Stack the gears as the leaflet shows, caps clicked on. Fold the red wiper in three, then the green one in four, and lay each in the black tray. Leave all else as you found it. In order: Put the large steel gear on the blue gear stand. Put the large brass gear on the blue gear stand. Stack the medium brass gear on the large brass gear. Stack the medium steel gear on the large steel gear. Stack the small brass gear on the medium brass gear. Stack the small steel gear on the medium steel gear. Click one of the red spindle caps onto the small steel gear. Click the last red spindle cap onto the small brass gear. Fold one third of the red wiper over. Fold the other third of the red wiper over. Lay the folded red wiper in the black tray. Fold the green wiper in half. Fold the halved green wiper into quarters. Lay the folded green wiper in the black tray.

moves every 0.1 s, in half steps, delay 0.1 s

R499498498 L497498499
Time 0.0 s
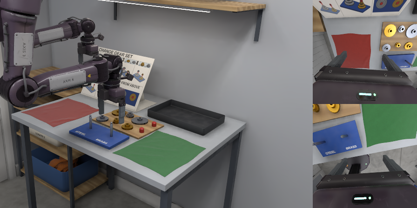C521 R458632552500600500573500431110e398582484 L416614659500600500573500431110e355569596

B504501505
B513502517
R499500503 B524504533
B533506546
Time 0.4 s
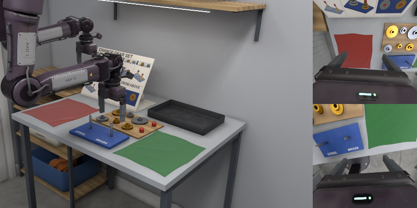C521 R458631558500600501575500434110e400582488 L413613663500600500575500434110e355569598

B538508553
B539508553
L495498498 B535507548
B526505538
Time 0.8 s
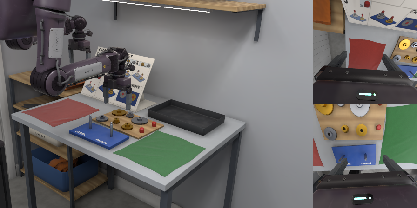C521 R460632591500600500584500447110e412582509 L398615688500600499585500447110e351569611

B515503523
hold
hold
hold
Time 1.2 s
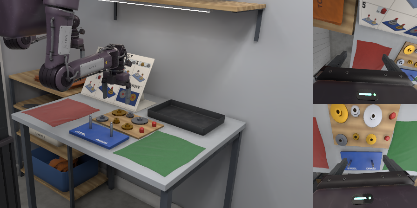C521 R457631600500600500587500452110e416582519 L390614694500600500588500452110e347570616

hold
hold
hold
hold
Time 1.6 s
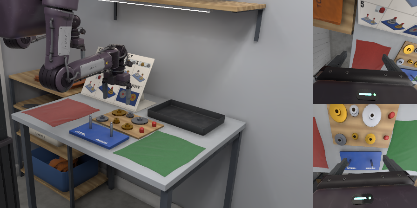C521 R458632600500600500587500451110e416582520 L391614694500600500587500451110e348569617

hold
hold
hold
R510508509500502500460
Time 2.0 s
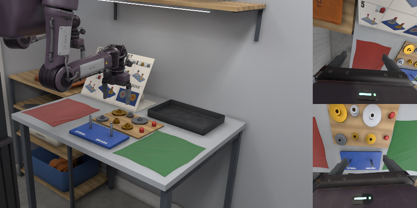C521 R458632600500600500587500451110e416582520 L390614693500600500587500452110e348569617

R522520522500506500460
R540536537500512500460
R555550549500516500500
R561556555502516499460
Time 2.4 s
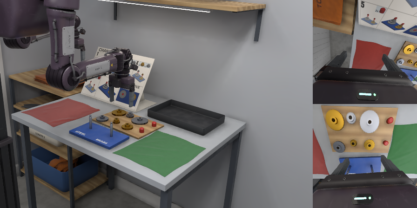C521 R466640608499600499583500444083e423582529 L390614694500600500587500452110e348569617

R565558558502518499461
R563556559502518499500
R559552554501516497500
R545540539501512497500
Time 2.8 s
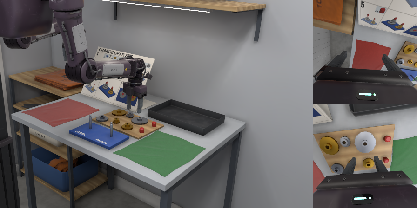C521 R478651620499600500576500435049e432581540 L391614693500600500587500452110e347569617

R528524524502508499500
R511508509502504499500
R502500499
hold
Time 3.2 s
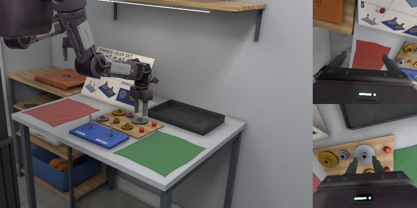C521 R484656624500600500573500431044e439577549 L391614693500600500587500452110e348570617

hold
hold
hold
R498512501
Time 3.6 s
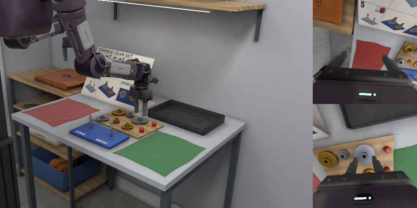C521 R484656624500600500573500431044e439577549 L391614693500600500587500452110e348569617

R498524501
R497530499
R497528499
R497516499
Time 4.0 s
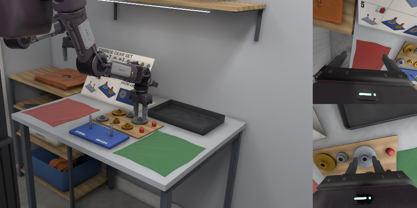C521 R484663625500600500573500431044e440576551 L391614693500600500587500452110e348569617

hold
hold
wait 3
R497496497
hold
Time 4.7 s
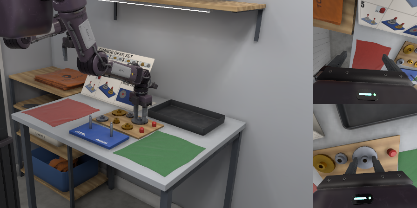C521 R484663625500600500573500431044e440576551 L391614693500600500587500452110e347569617

hold
hold
R499498498500500500468
hold
hold
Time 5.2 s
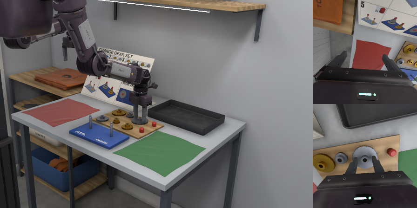C521 R483663625500600500573500431044e440576551 L391614693500600500587500452110e348569617

hold
hold
R497498499
R497490499
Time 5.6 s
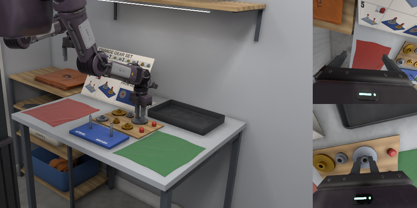C521 R483663625500600500573500431024e440576551 L391614693500600500587500452110e348569617

R497476499
R489456493
R471438483
R448438472
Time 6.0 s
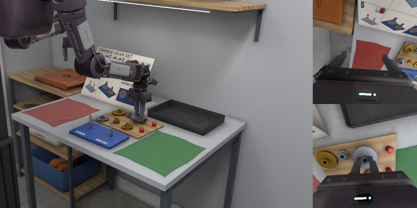C521 R482657624500600500573500431024e438578548 L391614694500600500587500452110e348569617

R429452461
R418466454
R417472455
R415474456
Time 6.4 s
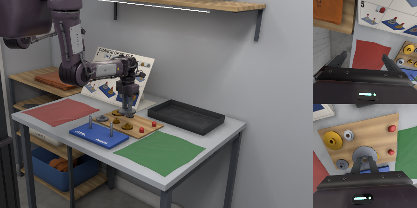C521 R466647615500600500573500431024e428582535 L390614693500600500587500452110e348570617

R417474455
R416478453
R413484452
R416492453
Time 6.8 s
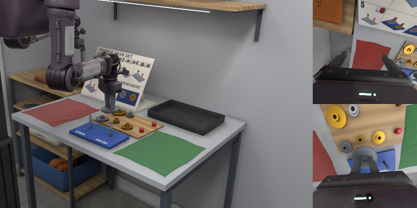C521 R447642606500600500573500431024e421582520 L391614693500600500587500452110e348569617

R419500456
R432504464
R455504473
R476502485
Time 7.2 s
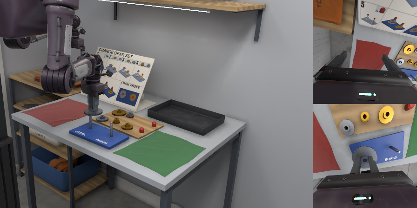C521 R431643597500600500573500431024e421580508 L390614693500600500587500452110e348569617

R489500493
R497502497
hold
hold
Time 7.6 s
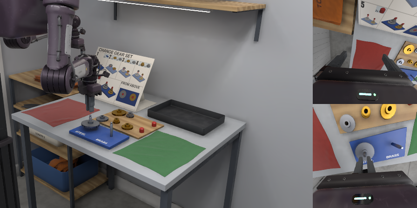C521 R429643596500600500573500431012e421579506 L391614693500600500587500452110e348569617

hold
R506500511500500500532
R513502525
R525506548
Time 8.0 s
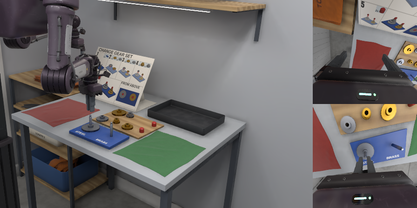C521 R430643598500600500573500431012e421580507 L390614693500600500587500452110e348569617

R537508570
R543510580
R543514582
R541518581
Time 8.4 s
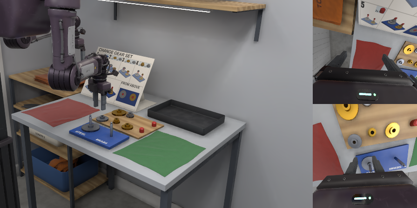C521 R438646614500600500573500431044e422582522 L391614694500600500587500452110e348569617

R543520580
R543522580
R542524579
R541526577
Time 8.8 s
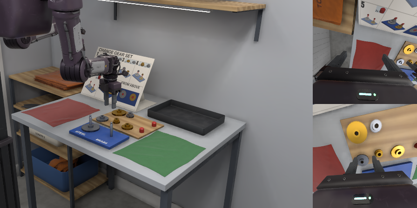C521 R448651632500600499573500431044e427581543 L390614693500600500587500452110e347569617

R539522571
R527514552
R517508530
R506504511
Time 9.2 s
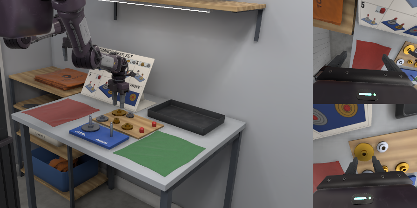C521 R455656646500600499573500431044e433573561 L391614694500600500587500452110e347569617

R502498499
hold
hold
hold
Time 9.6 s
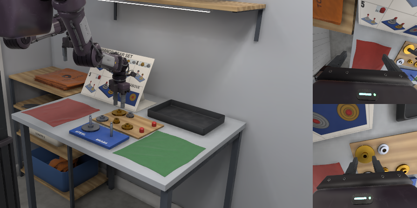C521 R456656647500600500573500431044e433572564 L390614693500600500587500452110e348570617

hold
R501498497
hold
R501498496
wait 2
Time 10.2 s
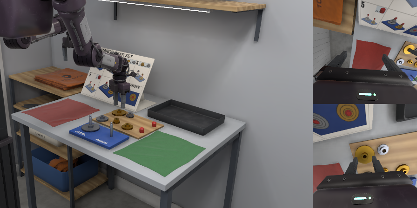C521 R456656647500600500573500431044e433572564 L390614693500600500587500452110e347569617

hold
R499512498
R499526498
R499530498
R499526496
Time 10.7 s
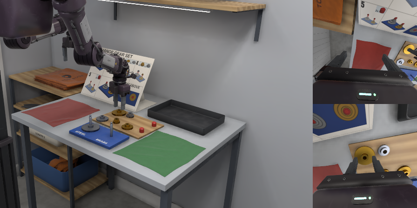C521 R456660647500600500573500431044e434571566 L390614693500600500587500452110e348569617

R499514496
hold
hold
hold
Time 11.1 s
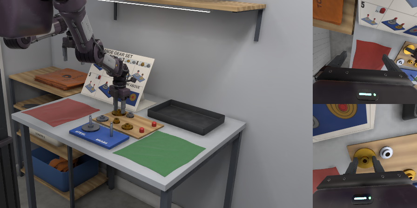C521 R456663648500600500573500431044e434569568 L390614694500600500587500452110e347570617

hold
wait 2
R499496496
hold
hold
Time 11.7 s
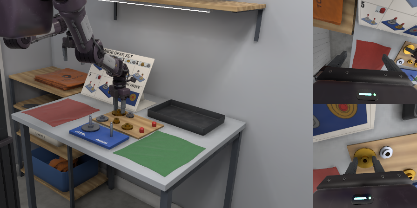C521 R456663647500600500573500431044e434569568 L390614694500600500587500452110e348570617

hold
R499498496500500500468
hold
hold
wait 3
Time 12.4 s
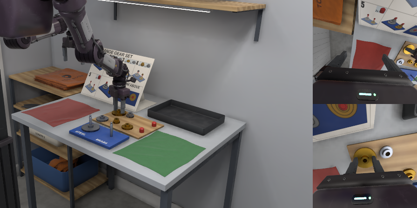C521 R456663647500600500573500431035e434569568 L390614694500600500587500452110e347570617

hold
hold
R499488496
R499472496
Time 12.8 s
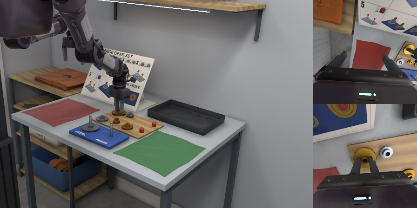C521 R456663647500600500573500431024e434569568 L390614693500600500587500452110e347570617

R500454483
R500440458
R499440430
R498454410
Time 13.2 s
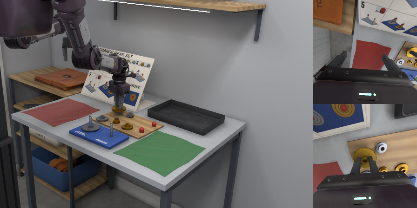C521 R456655643500600500573500431024e432575558 L390614694500600500587500452110e348570617

R500470396
R500474396
R498476397
R500476396
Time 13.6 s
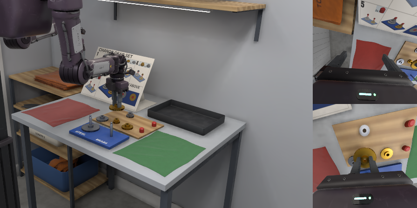C521 R456647622500600500573500431024e426582536 L391614693500600500587500451110e348569617

R499478394
R499484392
R497494393
R498502397
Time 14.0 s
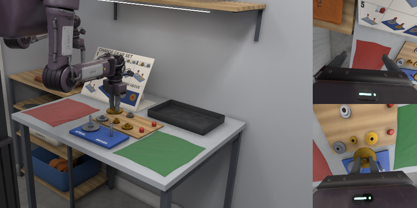C521 R455642599500600500573500431024e418581516 L391614693500600500587500452110e348569617

R499506411
R497504437
R498502465
R499500485
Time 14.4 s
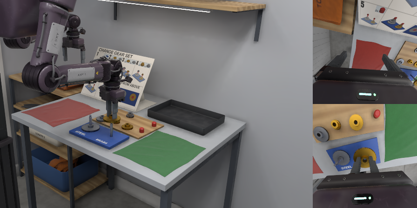C521 R455643580500600500573500431024e408577503 L391614693500600500587500451110e348569617

R499498496
hold
hold
hold
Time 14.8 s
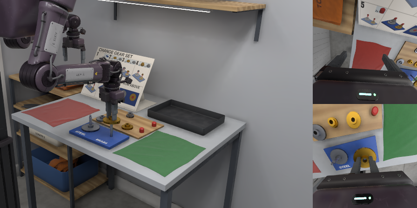C521 R455644579500600500573500431024e407577502 L391614694500600500587500452110e348569617

hold
R497498499
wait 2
R499506498
R499516498
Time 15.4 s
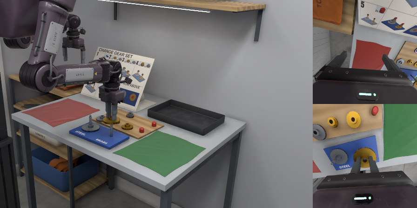C521 R455644578500600500573500431024e408577502 L391614693500600500587500452110e348569617

R500520500
R498518501
R497510499
hold
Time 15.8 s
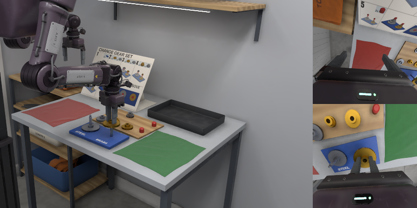C521 R455648579500600500573500431024e408577502 L391614693500600500587500452110e348569617

hold
hold
R499508498
R499522498
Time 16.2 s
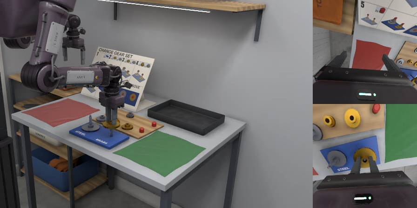C521 R455649579500600500573500431024e409577502 L391614693500600500587500452110e348569617

R499540498
R498552501
R497544499
R499528498
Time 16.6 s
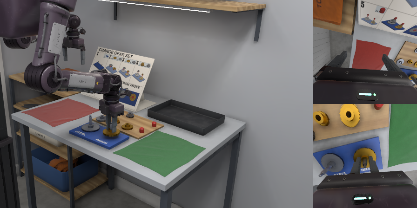C521 R455659579500600500573500431024e411578503 L391614693500600500587500452110e348569617

R499512498
hold
hold
R499498498500500500520
hold
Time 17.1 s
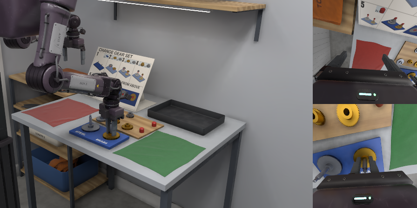C521 R455662579500600500573500431024e412578504 L391614693500600500587500452110e348569617

hold
hold
hold
hold
R499498498
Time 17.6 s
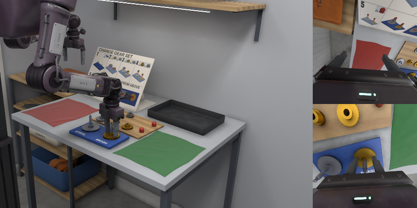C521 R455662579500600500573500431044e412578504 L391614693500600500587500452110e348569617

R499486498
R497468499
R497442499
R501422504
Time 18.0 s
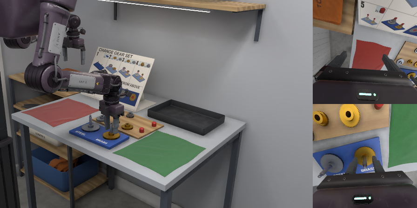C521 R455657579500600500573500431044e411578503 L391614693500600500587500452110e348569617

R516436528
R532464557
R543494574500500500500
R545520580
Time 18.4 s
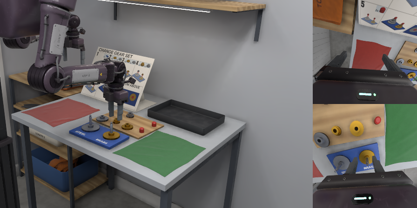C521 R460645587500600500573500431044e412579508 L390614693500600500587500452110e348569617

R541538575
R534544562
R523536543
R513522525
